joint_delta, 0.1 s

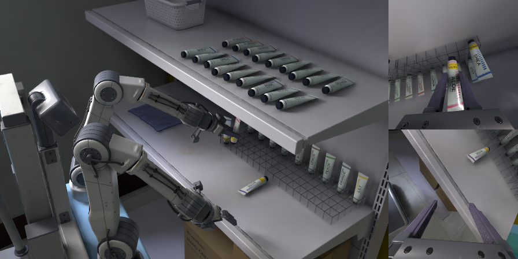R joints 29 -11 145 57 36 44, 593 -224 890, 55 25 -80, 77 -52 36, 80. L joints -18 14 109 -73 22 78, 832 99 975, 80 12 -59, -5 99 15, 28. Torso joints 534. Camera 95 -1056 1862, 37 76 -54, 90 -44 0

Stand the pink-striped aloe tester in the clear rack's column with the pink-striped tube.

L522519493430480660497
